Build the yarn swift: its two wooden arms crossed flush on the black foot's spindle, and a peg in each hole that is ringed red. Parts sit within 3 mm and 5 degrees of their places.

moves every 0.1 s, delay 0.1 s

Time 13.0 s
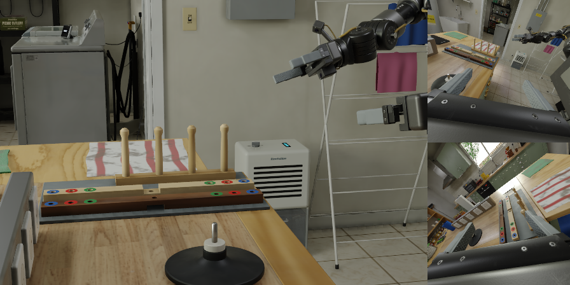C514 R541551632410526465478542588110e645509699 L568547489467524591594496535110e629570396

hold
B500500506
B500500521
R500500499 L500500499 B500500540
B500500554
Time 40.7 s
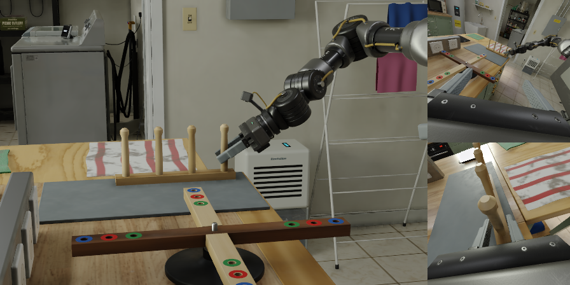C514 R503604634418556493492500600034e595536688 L582547469448524582584496554110e661570391

hold
hold
hold
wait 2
R500486500
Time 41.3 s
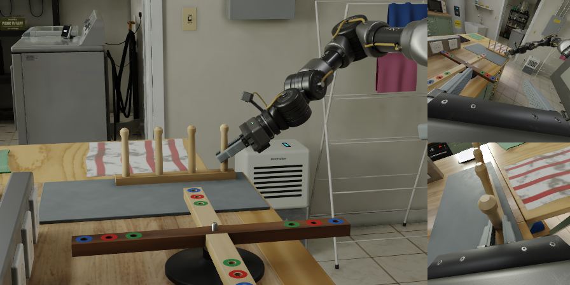C514 R503604634418556494492500600016e595536688 L582547469448524582584496554110e661570391

R500472499
R500457493500499500500
R500451486500498500500
R500456475500496500500
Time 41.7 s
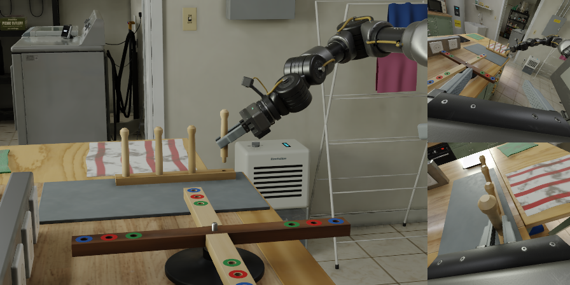C514 R503592633418556493491500600015e598535689 L582547469448524582584496554110e661570391

R500467464500494500500
R499480451500493500500
R499489441500491500500
R500496436500490500500e452484472
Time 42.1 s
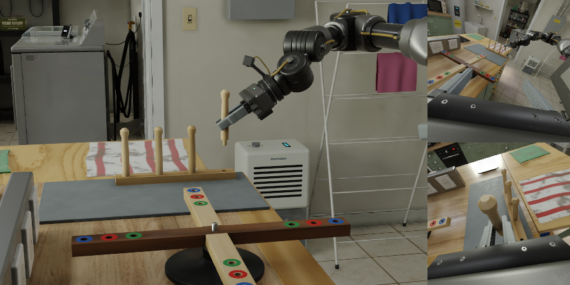C514 R503581618418556486483500599015e590531686 L582547469448524582584496554110e661570391

R501498435500490500500e454486468
R501500436500490499500e453487464
R501499436500490500500
R501500436500490500500
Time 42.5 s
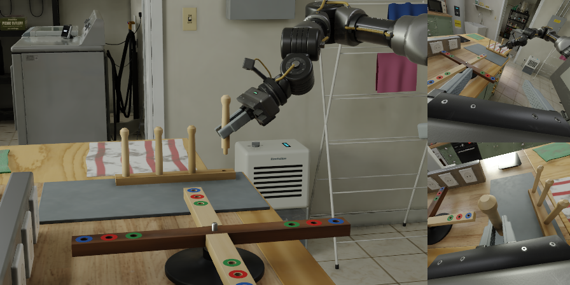C514 R503580592421557475470500595016e572524673 L582547469448524582584496554110e660570391

R501500436500490500500
R501500436500490500500
R502500436500490500500e467490451
R502499436500490500500e471489450
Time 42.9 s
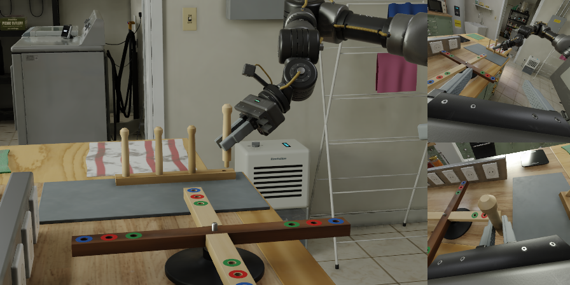C514 R504580567425556465458500591016e556521656 L582547469448524582584496554110e660570391

R502499436500490500500
R502500436500490500500
R502500437500490500500
R501499437499490500500e484501453
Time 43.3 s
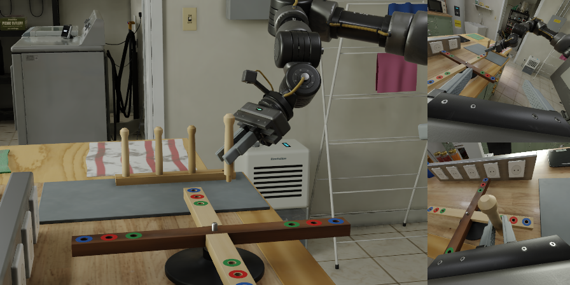C514 R504580542431557456446499584016e545518636 L582547469448524582584496554110e661570391

R502499437499490500500e487500453
R502499436499490500500e489501451
R502499436500490500500
R502499437500490500500
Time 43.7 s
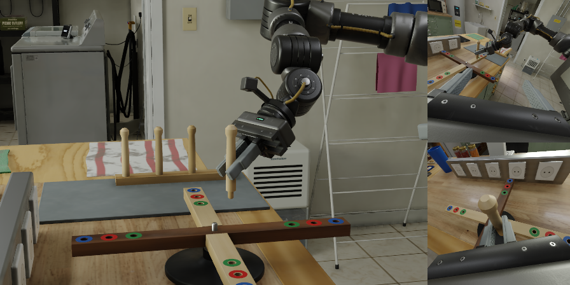C514 R505580517437557447435500576016e540518616 L582547469448524582584496554110e661570391

R502499437500490501500
R502499438499490501500
R501499438499490500500e501504452
R501499437499490500500
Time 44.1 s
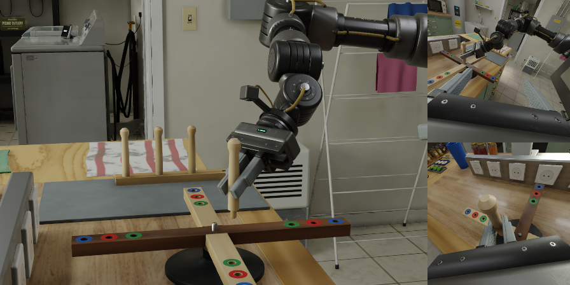C514 R506580492445556439426500567016e538521598 L582547469448524582584496554110e661570391

R501499438500490500500
R502503442500491500500
R501507449500492501500
R501513463499494501500
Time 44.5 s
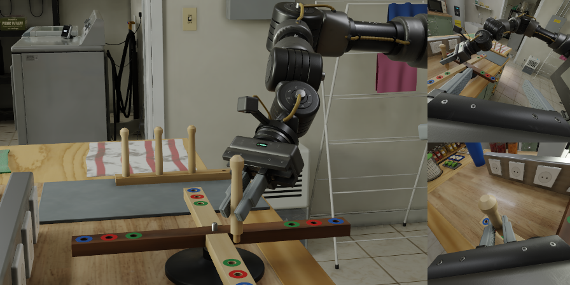C514 R507581468454557432418500557016e541523578 L582547469448524582584496554110e661570391

R500516479
R499513493500499500500
R499506499
hold
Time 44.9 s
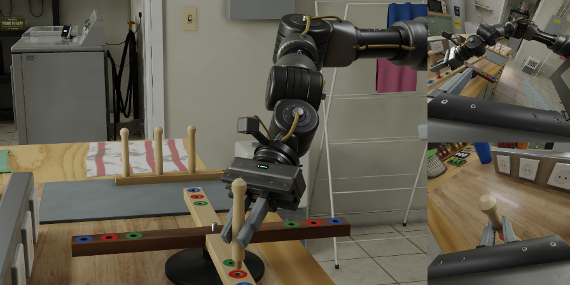C514 R507586459456556430415500553016e543528569 L582547469448524582584496554110e661570391

hold
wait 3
R500502501
R500504500
R500506500
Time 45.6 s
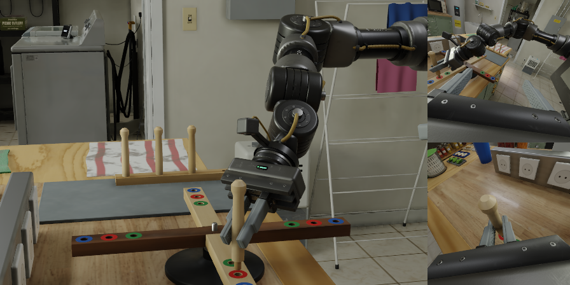C514 R507587460456557430415500553016e543529569 L582547469448524582584496554110e661570391

R500506500
R500507501
R500507501
R500507500499500500500
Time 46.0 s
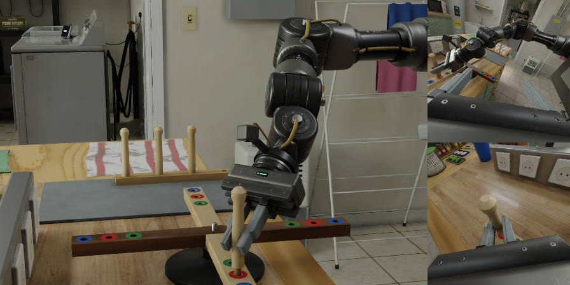C514 R507589460456557430415500553016e543530568 L582547469448524582584496554110e661570391

R500507500
R500505500
R500502500
hold
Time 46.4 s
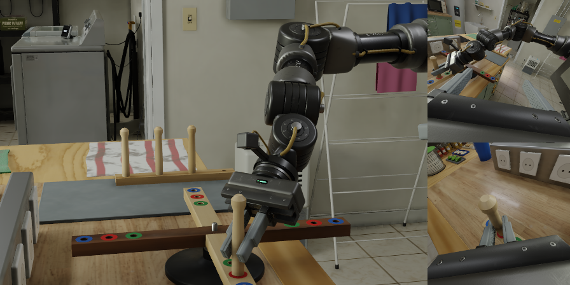C514 R507592460456556430415500553016e543533568 L582547469448524582584496554110e661570391

hold
hold
R500500500500500500529
hold
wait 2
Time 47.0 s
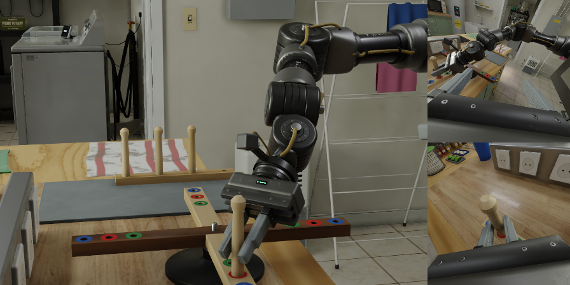C514 R507592460456556430415500553028e543533568 L582547469448524582584496554110e661570391

hold
hold
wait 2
R507495511
R514490524
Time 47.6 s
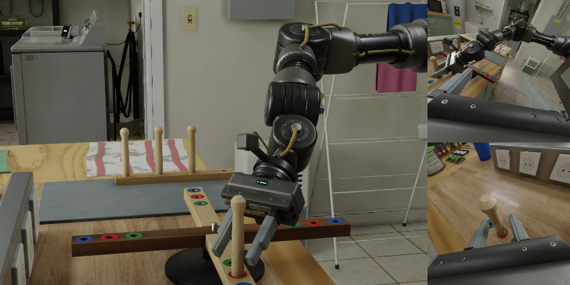C514 R507592460456556430415500553045e543533568 L582547469448524582584496554110e661570391

R518485540500501500500e489482538
R517485551500503500500e490479544
R508487559500507500500
R498492562500510500500
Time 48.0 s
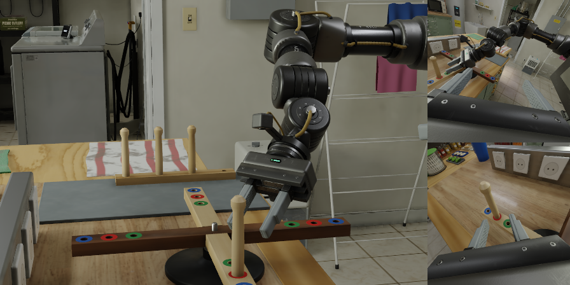C514 R513587476454556431417500556045e540527581 L582547469449524582584496554110e661570391

R491496563500511500500
R488496564500512501500
R488495565500512501500e501493547
R489495565500513501500e504491545
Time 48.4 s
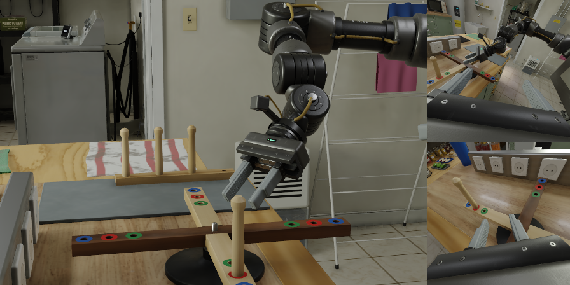C514 R510584500443555439426499567045e538524601 L582547469448524582584496554110e661570391

R489496565500513500500e507491546
R488496565500512500500e509492547
R487496565500512500500
R488495565500513500500
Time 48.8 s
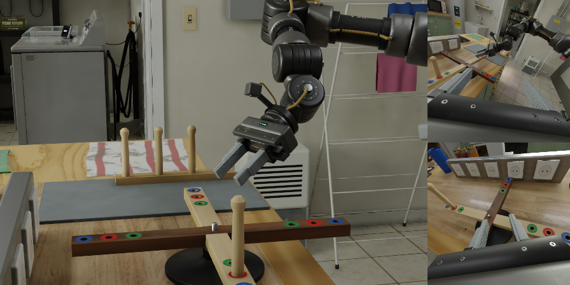C514 R505582526434555448438499579045e540520619 L582547469448524582584496554110e661570391

R489495565500513501500
R489495565500513501500
R489496565500512501500e519498544
R489496564500512500500
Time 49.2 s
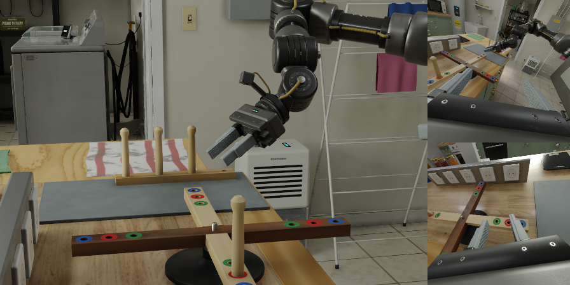C514 R501580551425554460453499588045e546520638 L582547469449524582584496554110e661570391

R489496564500512500500
R489495565500513500500
R490495565500513501500
R490495565500513501500e531505538
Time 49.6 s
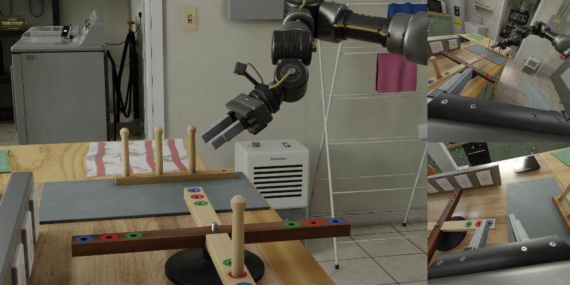C514 R497579576420553473468499595045e556520655 L582547469449524582584496554110e661570391

R490495564500512501500e532505536
R489495564500512500500e532507533
R490496565500513500500e532509530
R490495564500513501500e532508526
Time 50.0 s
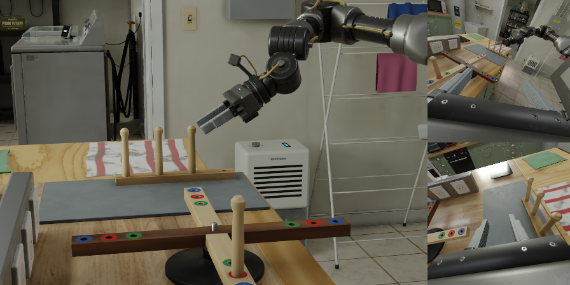C514 R493577602416553486484500599045e568523670 L582547469448524582584496554110e661570391

R491497562500512501500
R492498557500511501500
R493501544500508501500
R496505530500506500500
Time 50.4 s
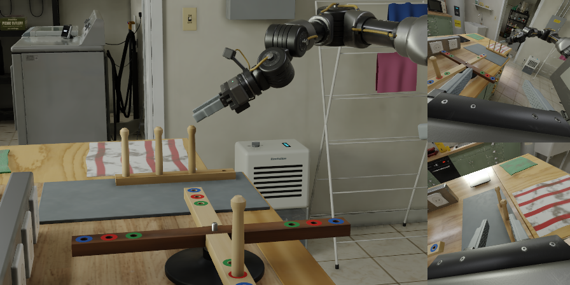C514 R489575625414552500499500600045e580527680 L582547469448524582584496554110e661570391

R498506515
R499504505
hold
hold
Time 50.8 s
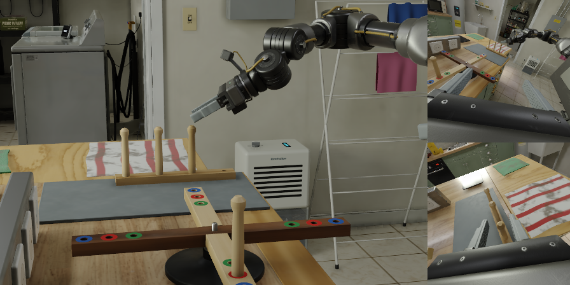C514 R488578631415552503503500600045e584529682 L582547469448524582584496554110e661570391

hold
R498511500500500500490
R495523500
R493535500
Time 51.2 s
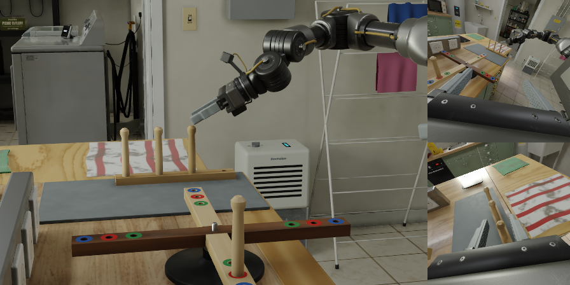C514 R488580631415552503503500600045e584529682 L582547469448524582584496554110e661570391

R492540501
R492542501e489508493
R493540501e488508491
R494532500e489508492
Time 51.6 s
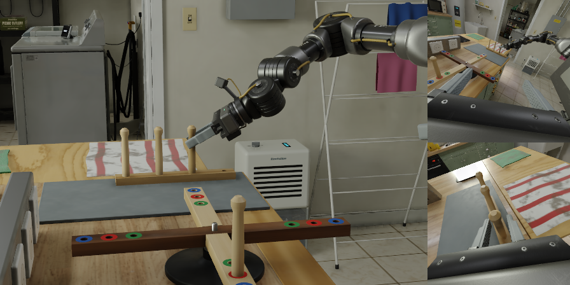C514 R485596631415552503503500600035e580532680 L582547469448524582584496554110e661570391

R496523500e492507495
R498511500e495502496
R500504500
hold
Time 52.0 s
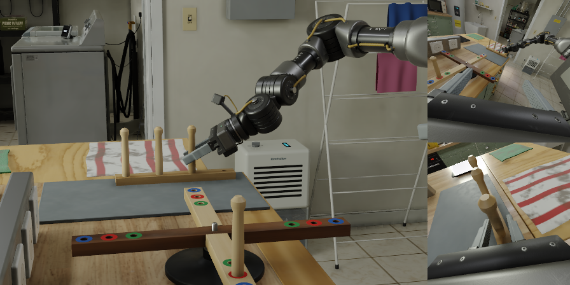C514 R483604631415552503503500600035e576535677 L582547469448524582584496554110e661570391

R500500499500500500466
R500500500
hold
hold
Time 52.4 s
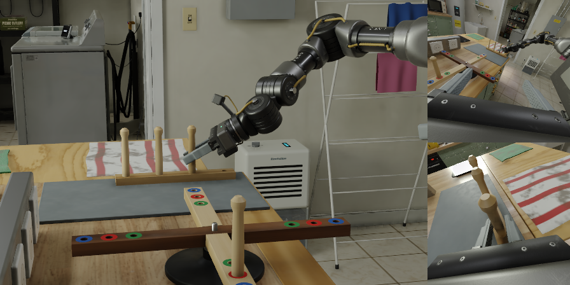C514 R483604631414552503503500600019e576534677 L582547469448524582584496554110e661570391

hold
hold
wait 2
R500486500
R500471499
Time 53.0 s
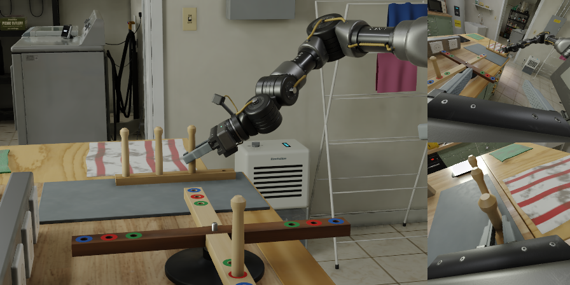C514 R483604631414552503503500600015e576534677 L582547469448524582584496554110e661570391

R499456494
R498451486500498500500
R494456474500496500500
R491466463500494500500
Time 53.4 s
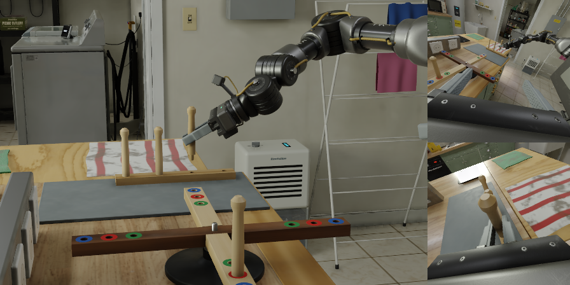C514 R483589629414551502502500600015e578531679 L582547469448524582584496554110e661570391

R488481450500493500500e470485476
R486490442500491500500e464484469
R486497437500490500500e463488465
R487499436500490500500
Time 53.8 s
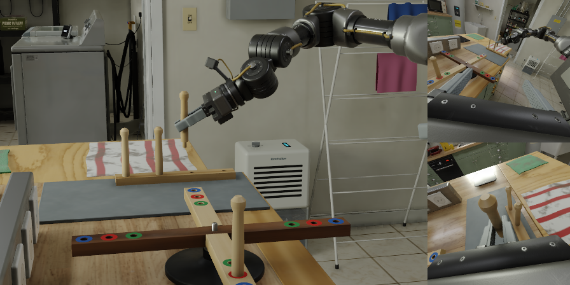C514 R479580611414551494493500600015e568525670 L582547469448524582584496554110e661570391

R487499436500490500500
R487500437500490500500
R487500437500490500500
R487500438500490500500e474496458
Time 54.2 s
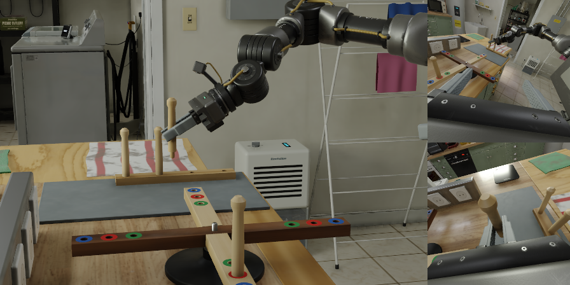C514 R473580586416552482479500598015e556523655 L582547469448524582584496554110e661570391

R487499437500490500500e476496456
R487499437500490500500e479498456
R487499438500490500500e481502456
R487499438500490500500e483502454
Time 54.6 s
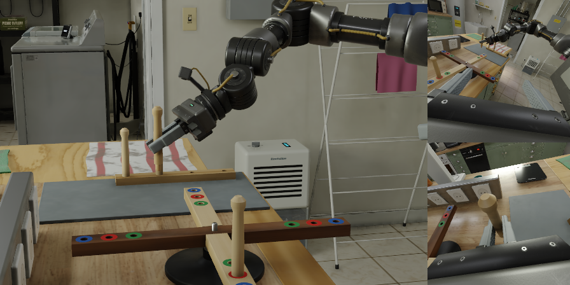C514 R468580561420552471466500594015e546522638 L582547469448524582584496554110e661570391

R487499438499490501500e485503453
R488499438499490501500
R488500437500490500500
R487499437500490500500
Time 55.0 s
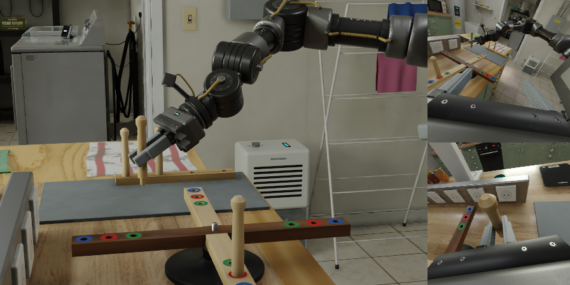C514 R463580537424552460454500589015e540523620 L582547469448524582584496554110e660570391

R487499438500490500500
R487500439500490501500
R488503442500491501500
R490507448500492500500
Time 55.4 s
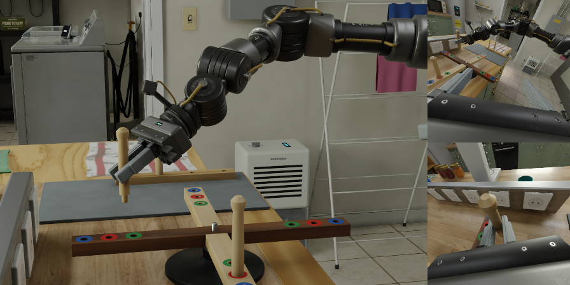C514 R458580512430552451442500582015e538526598 L582547469448524582584496554110e660570391

R493513463500495500500
R495516479500497501500
R497514492
R499507499
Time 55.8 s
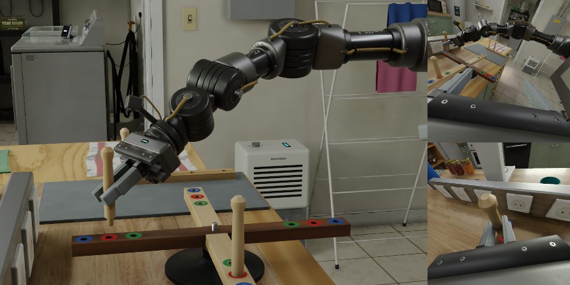C514 R455584495434552445436500577015e540532581 L582547469448524582584496554110e660570391

R500501501499500500500
R500500501
hold
hold
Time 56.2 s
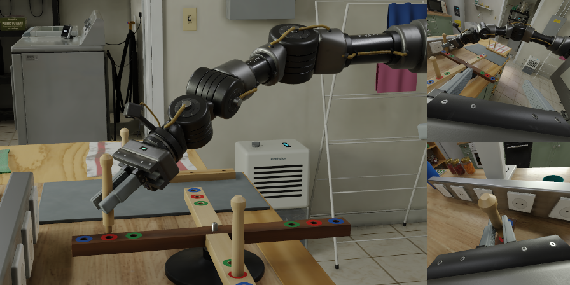C514 R454586495435551444435500576015e540534580 L582547469448524582584496554110e661570391

hold
R500502501
R500504500
R500506500
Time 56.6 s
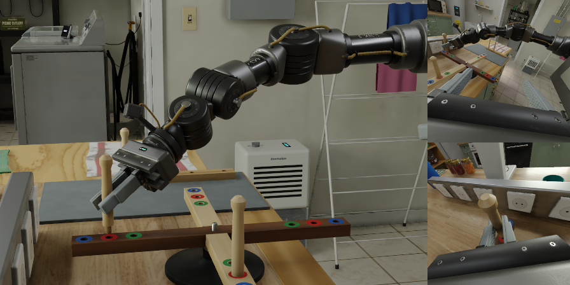C514 R454587495435551444435500576015e540534580 L582547469448524582584496554110e661570391

R500506500
R500507500
R501507500
R501508500
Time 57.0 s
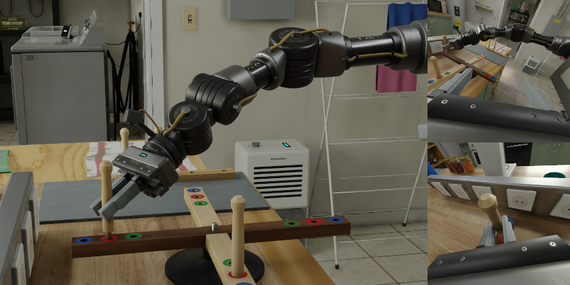C514 R454589495435551445435500576015e540536579 L582547469448524582584496554110e661570391

R500507500
hold
R500502500
hold
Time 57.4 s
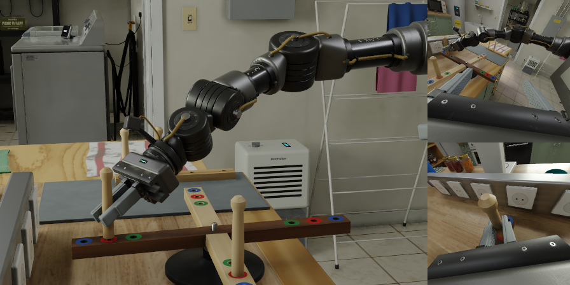C514 R454592495435551444435500576015e540538579 L582547469448524582584496554110e661570391

hold
hold
R500500500500500500529
hold
hold
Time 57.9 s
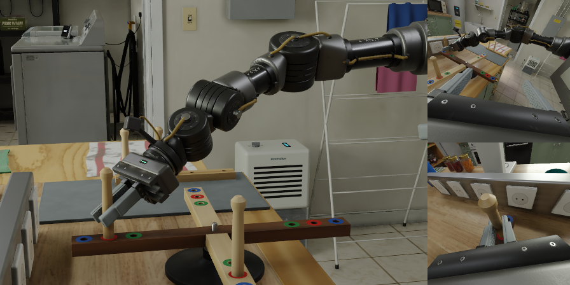C514 R454592495435551444435500576016e540538579 L582547469448524582584496554110e661570391

hold
hold
hold
R509495508
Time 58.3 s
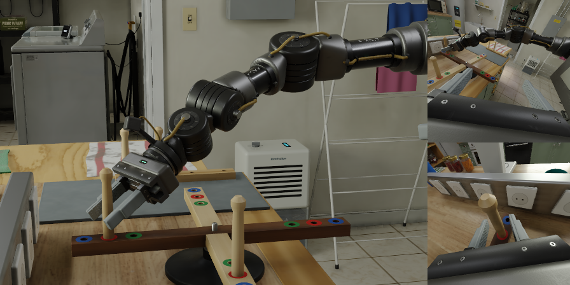C514 R454592495435551444435500576044e540538579 L582547469448524582584496554110e661570391

R519491516e493481533
R526486529500501500500e492476548
R528485538500502500500
R522487548500504499500
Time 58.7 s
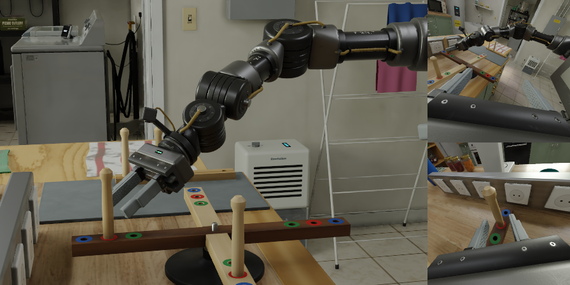C514 R462588502434551445436500577044e538532589 L582547469448524582584496554110e661570391

R513490553500507499500
R505493558501509499500
R502494560501509499500
R501494562500509499500e507490545
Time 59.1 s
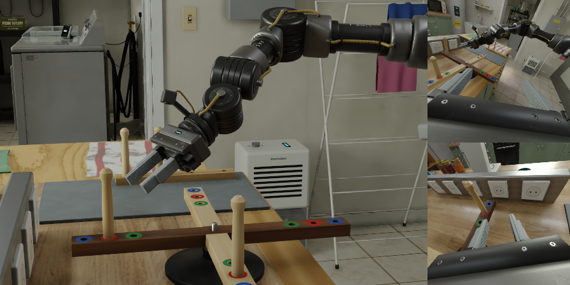C514 R467584523429552452444500583044e538527610 L582547469449524582584496554110e661570391

R501495562500510499500
R500494562500510499500
R501494561501510498500
R501494560501510499500
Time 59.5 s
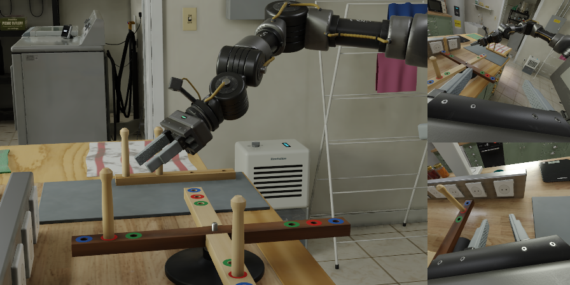C514 R467582547424553461455501589044e542524628 L582547469449524582584496554110e661570391

R501494560501510499500e516494537
R501495561500510499500e518494537
R501494561500510499500
R502496561501510499500
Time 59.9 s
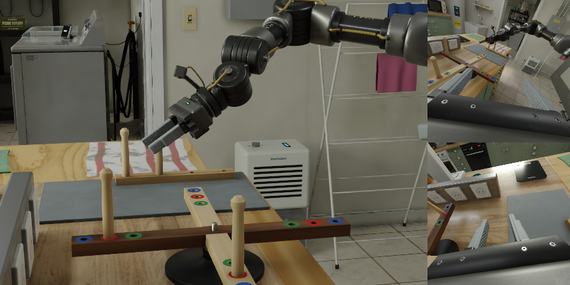C514 R467580571421554472467501594044e548522643 L582547469449524582584496554110e661570391

R501494561501510499500
R502494560500510499500
R502494560500510499500
R502495560500510499500e522499527
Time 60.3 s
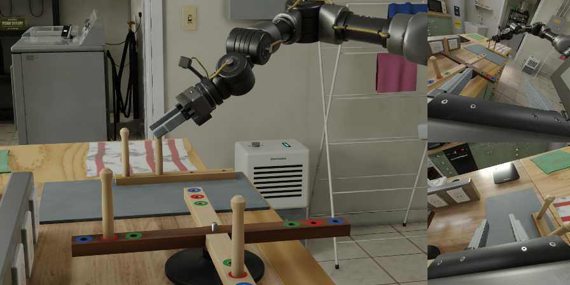C514 R468578595418555483480501598044e557522657 L582547469448524582584496554110e661570391

R501495560501510499500
R502496557501510499500
R502498552500509499500
R502502540500507500500
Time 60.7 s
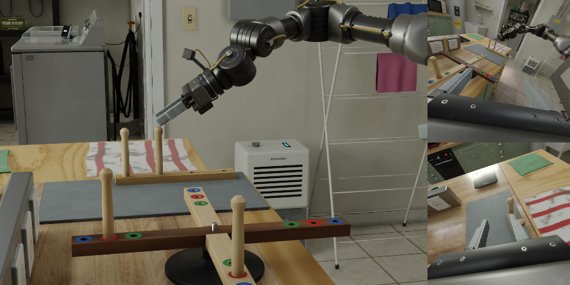C514 R469576617418556494493500600044e566522667 L582547469449524582584496554110e661570391

R501505527500504500500
R500505513
R499503505500501500500
hold
